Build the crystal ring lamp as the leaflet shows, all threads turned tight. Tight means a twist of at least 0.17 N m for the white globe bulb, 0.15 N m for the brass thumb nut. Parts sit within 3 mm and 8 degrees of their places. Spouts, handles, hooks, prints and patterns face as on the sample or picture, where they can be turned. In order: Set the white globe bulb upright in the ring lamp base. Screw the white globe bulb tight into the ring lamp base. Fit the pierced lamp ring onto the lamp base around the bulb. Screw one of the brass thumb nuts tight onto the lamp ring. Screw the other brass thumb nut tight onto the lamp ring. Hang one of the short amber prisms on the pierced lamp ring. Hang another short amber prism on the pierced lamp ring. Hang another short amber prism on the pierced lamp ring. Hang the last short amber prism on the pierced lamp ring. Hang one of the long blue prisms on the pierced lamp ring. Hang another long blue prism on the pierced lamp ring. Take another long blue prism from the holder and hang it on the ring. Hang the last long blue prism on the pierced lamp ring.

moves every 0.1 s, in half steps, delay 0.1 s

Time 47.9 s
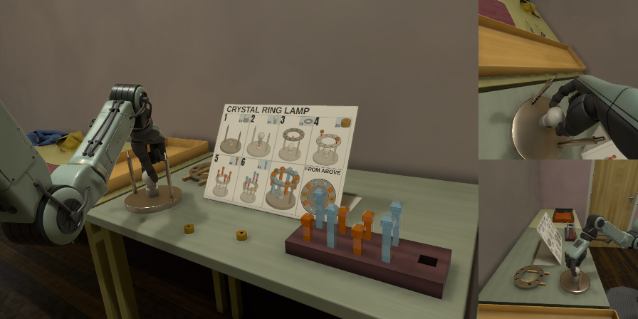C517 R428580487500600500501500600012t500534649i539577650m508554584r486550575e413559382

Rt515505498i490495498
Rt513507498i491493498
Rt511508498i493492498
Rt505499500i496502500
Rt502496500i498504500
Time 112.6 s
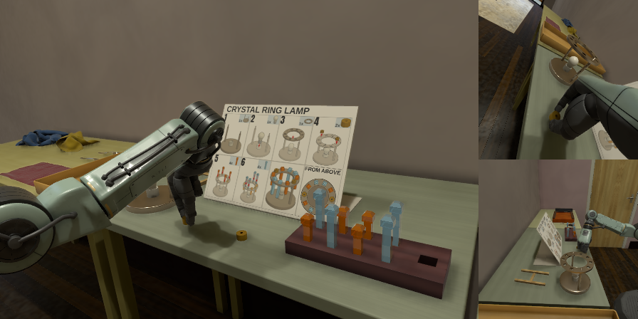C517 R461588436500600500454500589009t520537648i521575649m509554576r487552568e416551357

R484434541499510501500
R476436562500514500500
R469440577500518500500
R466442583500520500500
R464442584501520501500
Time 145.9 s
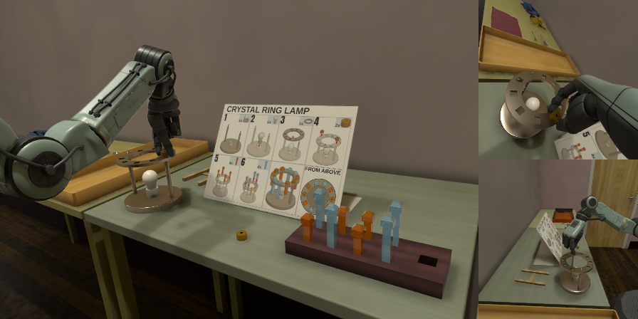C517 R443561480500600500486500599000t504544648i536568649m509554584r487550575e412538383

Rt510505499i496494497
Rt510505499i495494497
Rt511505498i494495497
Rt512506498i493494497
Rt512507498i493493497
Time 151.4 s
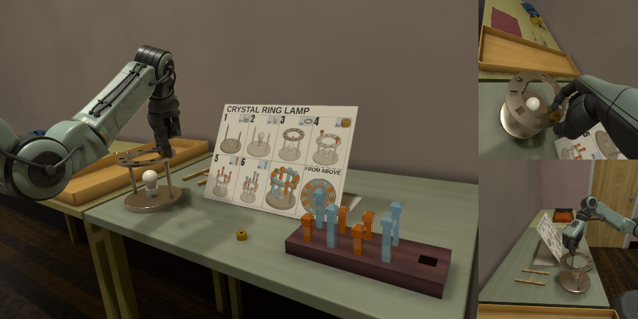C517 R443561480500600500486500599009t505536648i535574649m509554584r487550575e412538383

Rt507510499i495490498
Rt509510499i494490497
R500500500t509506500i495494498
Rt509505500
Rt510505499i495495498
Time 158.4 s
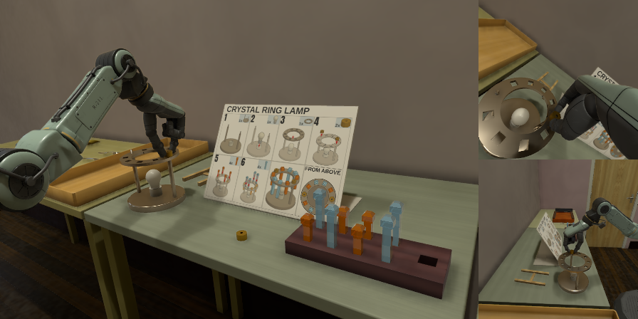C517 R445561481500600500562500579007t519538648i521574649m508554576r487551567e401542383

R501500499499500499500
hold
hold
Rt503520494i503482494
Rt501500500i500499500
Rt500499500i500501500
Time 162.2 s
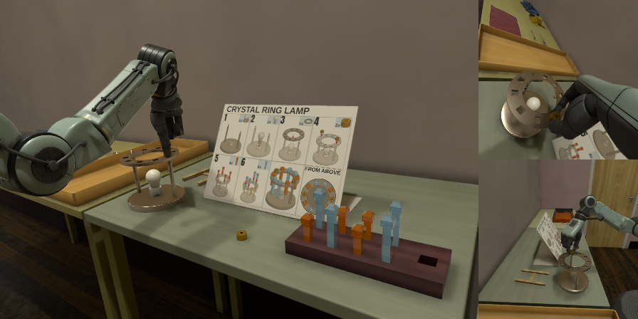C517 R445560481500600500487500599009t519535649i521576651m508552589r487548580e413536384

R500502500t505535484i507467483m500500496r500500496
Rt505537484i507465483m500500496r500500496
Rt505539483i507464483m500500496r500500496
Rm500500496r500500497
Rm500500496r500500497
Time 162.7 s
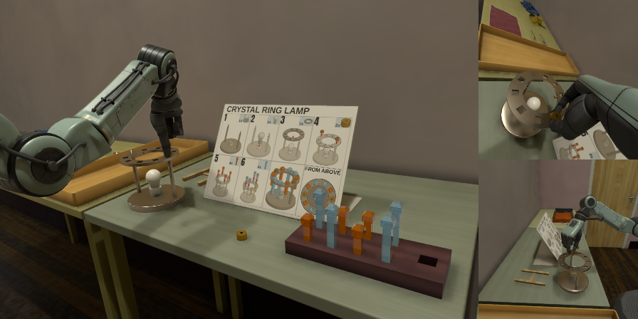C517 R445561481500600500486500599007t518537648i521574649m508552584r487548575e413537384

R500500500m500500496r500501497
R500500500501504501500
R500500500501516501500m500500496r500501497
R500500500500528500500
R500500500499532499500t507538483m500501498r500501498
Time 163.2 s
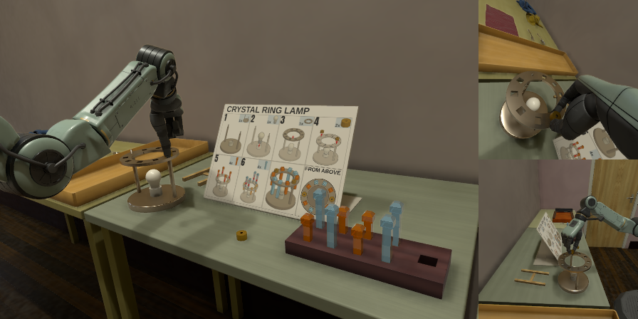C517 R445561481500600500489500599006t518538648i521574649m509552579r487549571e412538383

R503500500500534500500t507536485i506467485m500502498r500501498
R503500500500536500500t507529489i505473489r500501498
R503500500499536499500t506522493i503480493m500501498r500501498
R500500500499534499500t507517495i501484495r500502499
R500500500500534500500
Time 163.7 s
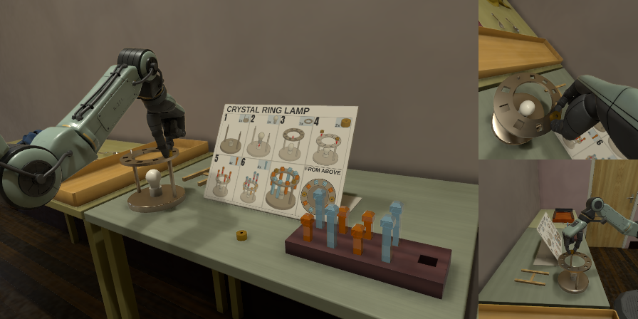C517 R445561481500600500522500598007t516538648i523574649m509554575r487551567e407541382

R500500500500534500500t508518495i502483495m500500501
R500500500499534499500t508523493i502479493
R499500499499534499500t509527491i503476491
R499500499500532500500t510531488i505472488r500499501
R499500499500520500500t510534486i506469486
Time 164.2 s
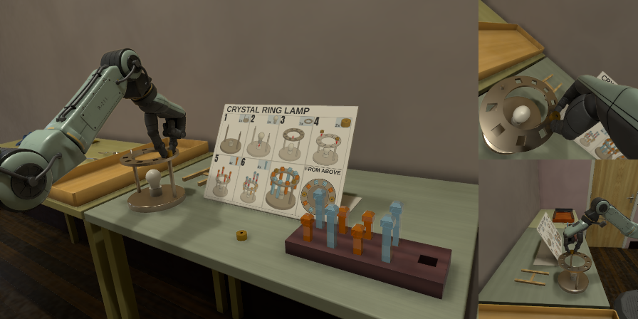C517 R445561481500600500555500584008t516537648i521574650m509554575r487552567e402542383

Rt511538483i506465483
hold
R500500500t512538484
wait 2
Rt507520494i502481493
Rt500500499i500499500
Rt500499500i500501500
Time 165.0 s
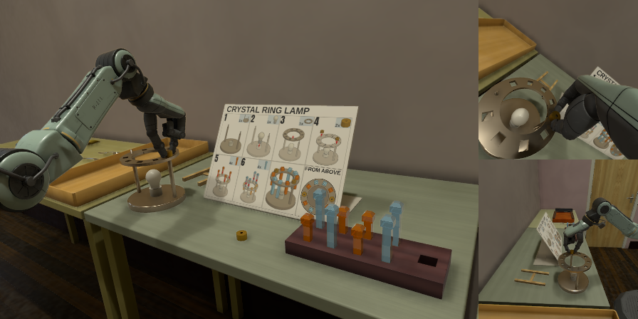C517 R445561481500600500562500579007t516538648i522573650m509555575r487551568e401542383

hold
Rt501500500i500501500
Rt501500500
Rt501496500i499504500m500500501r500500501
Rt503494501i498506500m500499506r500498505
Rt504496501i498507500m500497509r500499506
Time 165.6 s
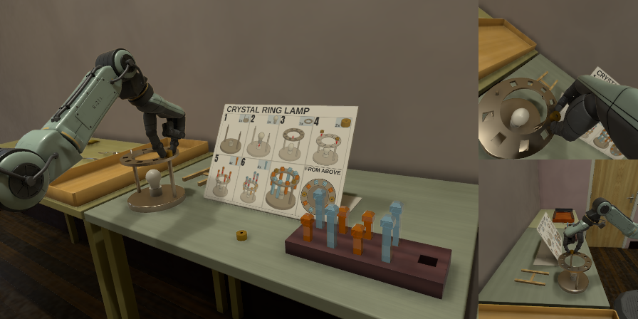C517 R445561481500600500562500579012t515535648i522577650m509555576r487551568e401542383

Ri498506500m499498509r500499506
Ri498505500m499500507r500499506
Rt501501500m499501505r500499505
Ri500498500m500500504r500499505
Rt501508498i501493499m500500501r500499502
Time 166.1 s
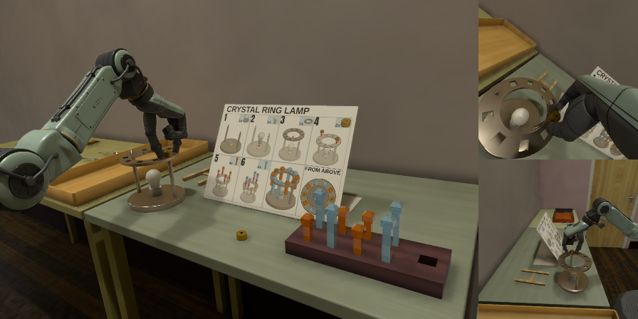C517 R445561481500600500562500578019t519531649i520585650m508552587r487549577e401542383

Rt501517496i502483497m500500497r500500498
R500500500500496500500t503525492i504476493m500500496r500500496
R500498500500490500500t502521494i503483495m500500496
R501496501500482500500t502515496i502489497m500500496r500500497
R501496501500474500500t501506499i500497500m500500496r500500497
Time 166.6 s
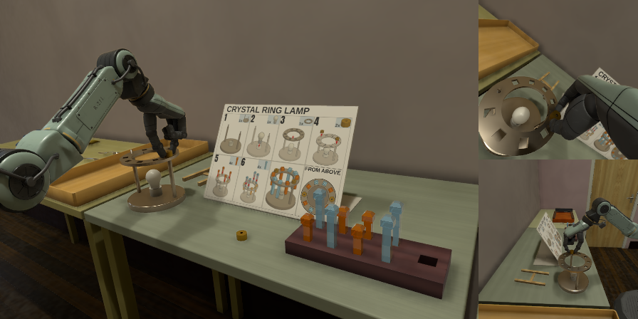C517 R445561480500600500557500582007t520538647i521576649m508552584r487549576e401542383

R501498501500468500500t500499501i499505501m500500496r500500497
R500498503500464500500t498498501i499505501m500500496r500501497
R501498501500462500500m500501500r500501499
R501500501500462500500t499496500i500501501m500500510r500499507
R501500499501464501500t500495500r500499507
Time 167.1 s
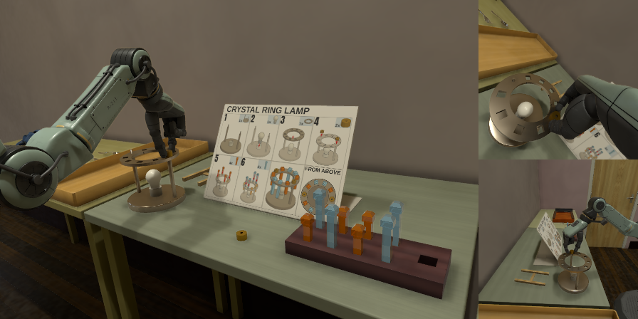C517 R445560481500600499528501596013t520535649i520581650m508553580r487549572e405541382

R501500499501472501500t500495500r500499506
R500500500500486500500t500498500
Rr500500501
Rt500501500
hold
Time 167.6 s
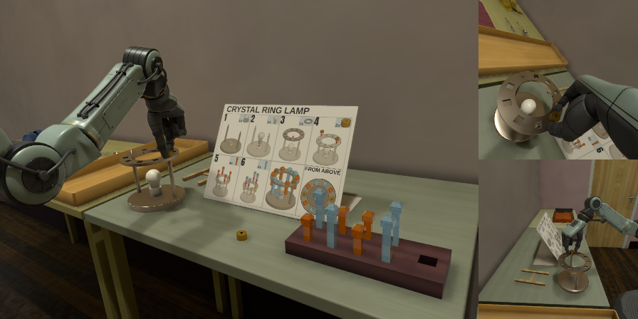C517 R445560481500600500512500599017t520531649i521581651m508552590r487548579e409540382

hold
R500498500501500501500t500503500i500496500
Rt500506500i501493500
Rt500509500
Rt500505500i501493500
Rt500510497i501489496m500500499r500500499
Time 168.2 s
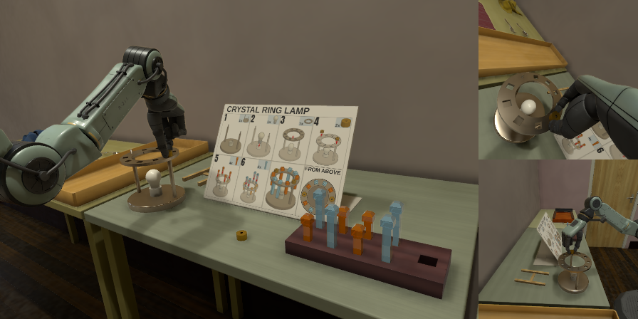C517 R445560481500600500512500599010t520535649i521576651m508552590r487548580e409540382

R501502501t502524491i504474490m500500496r500500497
Rt504536484i507463482r500500496
R501500499t505539483i507463482m500500496
Ri507463481m500500496r500500496
Rm500500496
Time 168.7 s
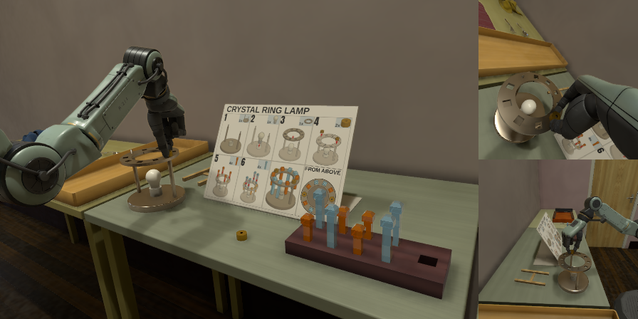C517 R445560481500600500512500599006t519537648i521573650m508553585r487548576e409540382

R500500500500504500500t506538483m500500496r500500497
R500500500500518500500m500500496r500501497
R500500500500530500500
R501500499499534499500m500500497r500501497
R501500499499534499500m500501497r500501497
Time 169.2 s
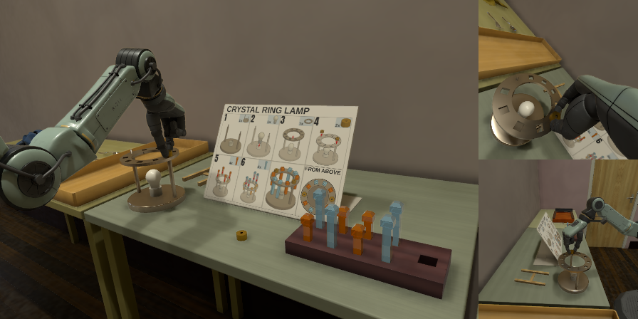C517 R445560481500600500527500596006t517537648i522573650m508553579r487549571e407541382

R501500499500534500500
R504500499500536500500
R504500499499536499500t510538483m500501499r500502499
R503498497499534499500
R504498496499534499500t513538483i506464482
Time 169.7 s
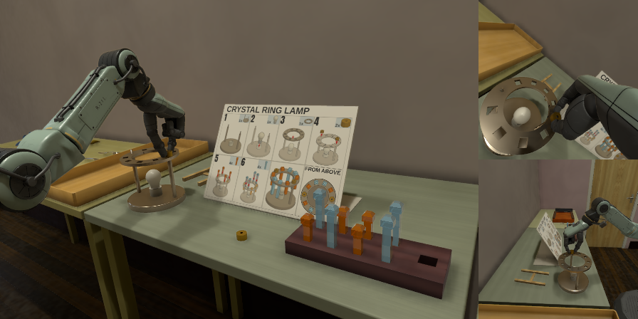C517 R444560481500600500557500582007t515538648i523572650m508554576r487551568e402542383

R504498496500536500500
R504498496500536500500
R504498496499530499500
R503498497499518499500
hold
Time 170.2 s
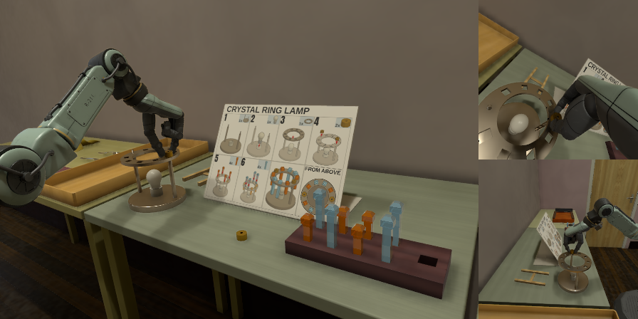C517 R445560481500600501578500563007t517537648i522572650m508554576r487552567e398541385

hold
Rt508526491i504476491
Rt502506498i501494498
Rt500499500i500501500
hold
Ri499501500
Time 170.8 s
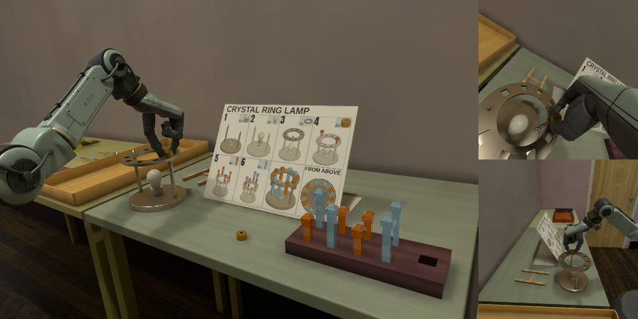C517 R445560481500600500580500561010t516535648i522574650m508554576r487552567e398541386

Rt501500500
Rt500498500i499503500
Rt502496500i499506500m500498504r500498504
Rt503496500i499507500m500499504r500499506
Rt502498500i499504500m500499509r500499506
Rt502500500m500500505r500499507
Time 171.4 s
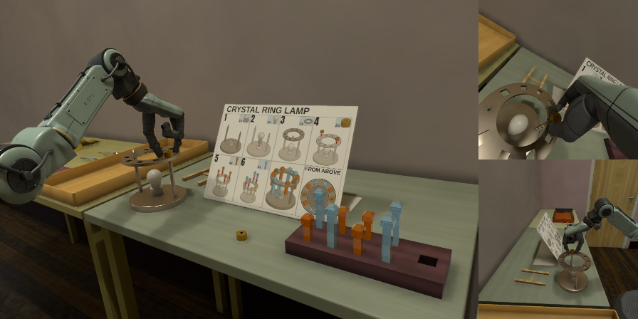C517 R445560481500600500580500561017t518530648i520581650m508553579r487550572e398541386

Rt501501500r500499506
Rm500500503r500498505
hold
hold
R500482500m499500503
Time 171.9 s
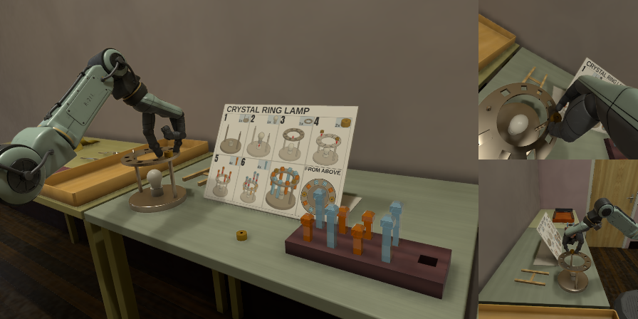C517 R445560481500600500580500561017t519531648i520581650m508552586r487548579e398541386

R503464497500498500500t500497500i500502500
R516454482500492500500i500503500m500500503
R530458462500484500500
R545490446499476501500m500500501
R555528433499472501500
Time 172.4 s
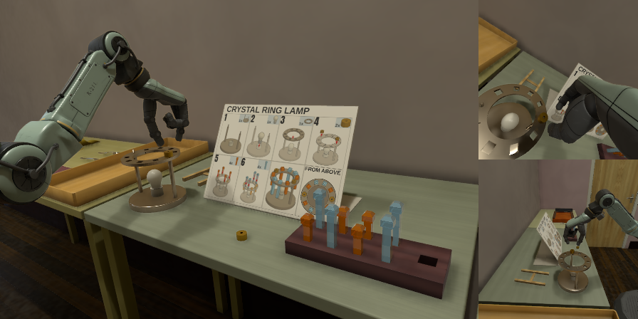C517 R448552477501600500575499566021t519528648i520584650m508552590r487548580e401540385

R558544428499470501500
R558544430500470500500
R557544432501470501500
R555544430501470501500
R557544429500470500500
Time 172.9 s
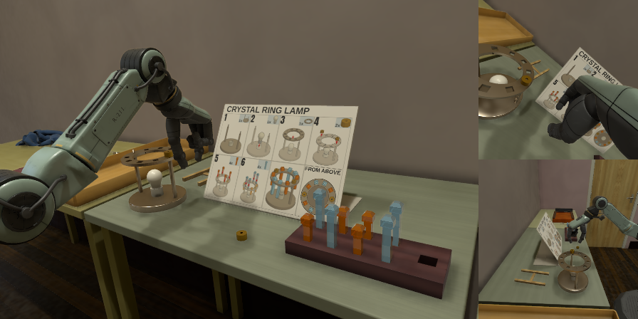C517 R464562458500600500554500584021t519528648i520584650m508552590r487548580e409548369

R558544430499470501500
R557542432499470501500
R557544432500470500500
R558544430500470500500
R557544432500472500500
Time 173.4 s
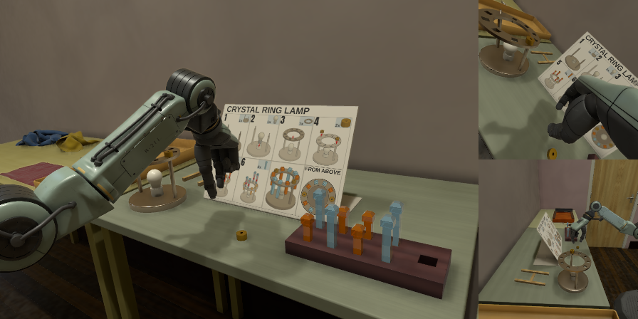C517 R481575436500600500524500597021t519528648i520584650m508552590r487548580e417551357

R549548439500474500500
R539554448499478499500
R525548471499488499500
R510536490500496500500
R501520499
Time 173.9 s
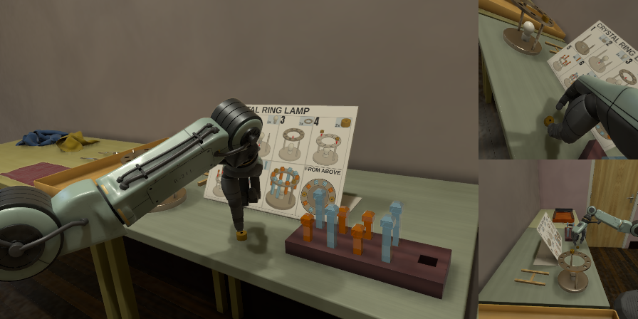C517 R492588423500600500505500600021t519528648i520584650m508552590r487548580e424550350

hold
hold
hold
hold
R500508500
R501516499
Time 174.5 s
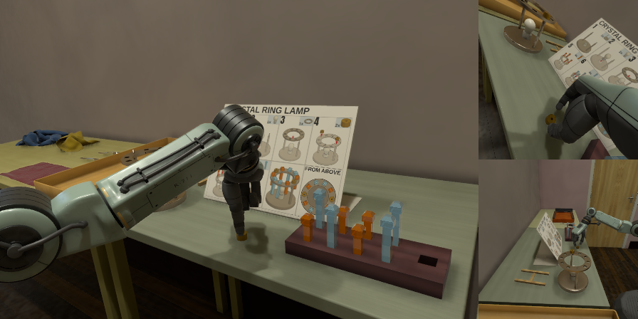C517 R492590423500600500505500600021t519528648i520584650m508552590r487548580e423550350

R501520499
R500518500t500501500i500499500
R500516500t500504500i500495500
R499514501t500508500
Rt500504500i500495500
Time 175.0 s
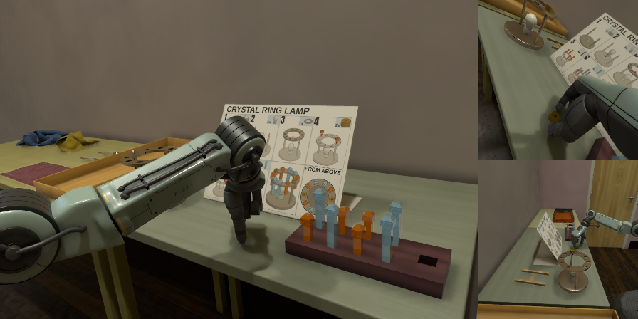C517 R492595423500600500505500600019t519529648i520583650m508552590r487548580e423550350

R500502500t500503500i500495500
Rt500503500i500495500
hold
Rt500499500
Rt500503499i501494498m500500499r500500499
Rt501508498i502490497m500499496r500500496
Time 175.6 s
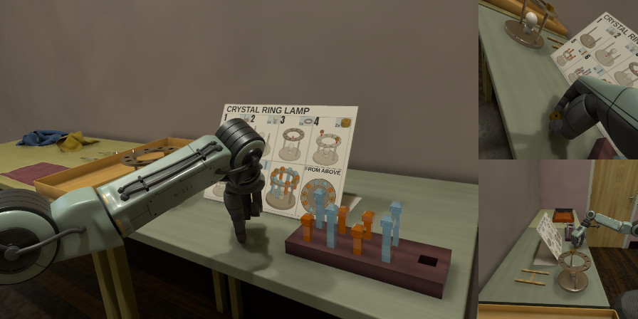C517 R492596423500600500505500600010t520536649i521577650m508552590r487548580e423550350

Rt501511497i502490497
R500496500m500500496r500500496
R500480500m500500496r500500497
R499462501i501490498m500500496r500500497
R491448508499498499500m500500496r500500497
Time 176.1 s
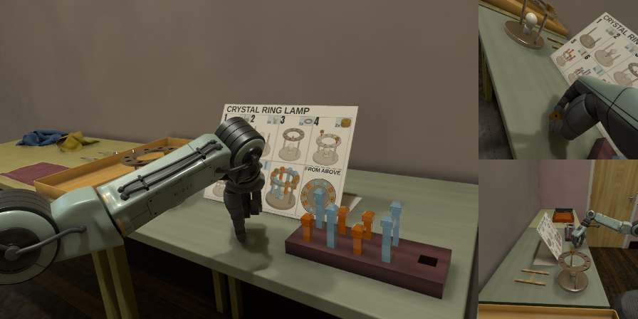C517 R492594423500600500505500600008t520536648i522574650m508552584r487548574e423550350

R480442519i501490497m500500496r500501497
R462442536500498500500
R447448551500496500500m500500496r500501497
R437454561499496501500
R435456565500496503500
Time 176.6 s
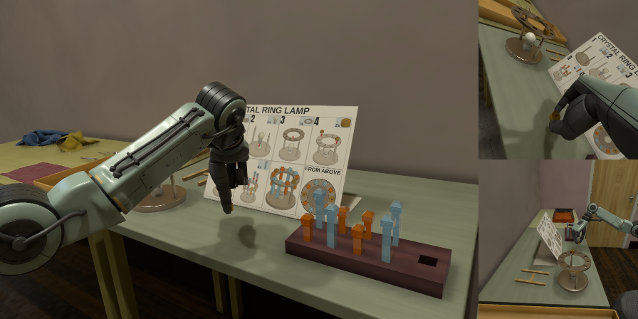C517 R484579431501600500502500600008t520536648i521574650m508552579r487549570e421550354

R435456565501496501500m500502499r500502499
R434458564500496500500
R431460564500494500500
R432458565
R432458565501496501500
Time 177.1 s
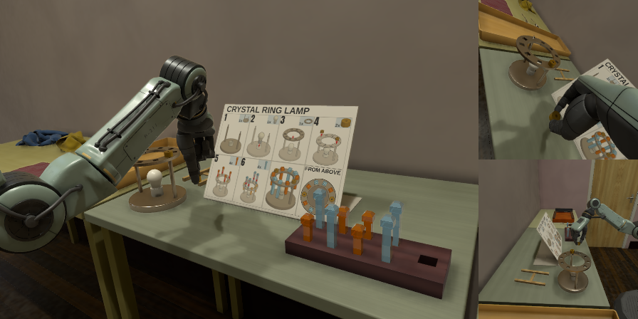C517 R465567449500600499498501600009t520536648i521574650m508554576r487551568e417548364

R434458564501494501500
R434458564
R434458564500496500500
R434458564500494500500
R434456564
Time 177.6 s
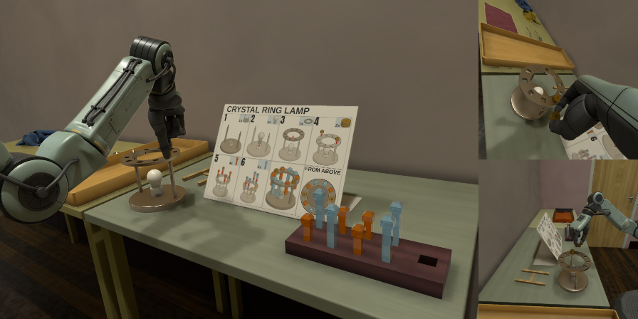C517 R447556467500600499494501600009t520536648i521574650m508554576r487551568e412543376

R434458564501496501500
R434458564501494501500
R434458564
R434460564501496499500
R437476561501494499500
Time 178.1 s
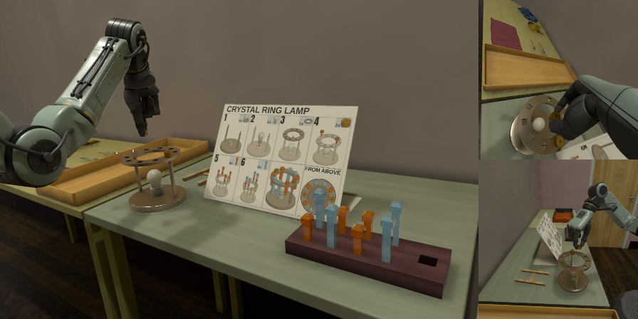C517 R430545483500600499490501599009t520536648i521574650m508554576r487551568e406533391

R442500555
R465540533501498501500
R489574508
R503572497
R503548497
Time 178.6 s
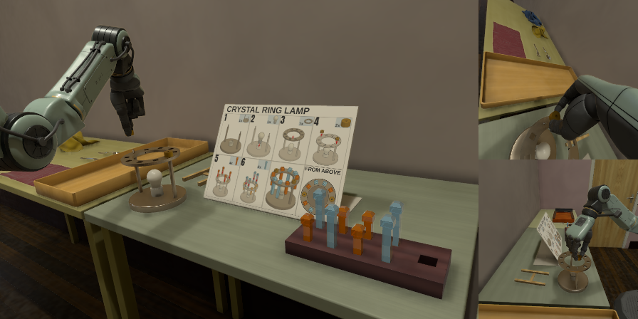C517 R416549497500600499487501599009t520536648i521574650m508554576r487551568e400531395

R501522499
hold
hold
hold
hold
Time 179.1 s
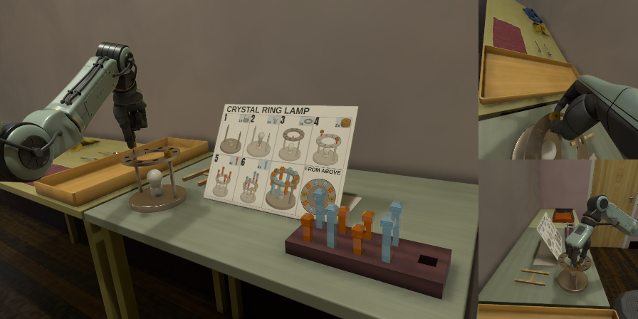C517 R416556497500600500487500599009t520536648i521574650m508554576r487551568e400534393

R500502500
R500506500
R501508501
R501508501
R500508500
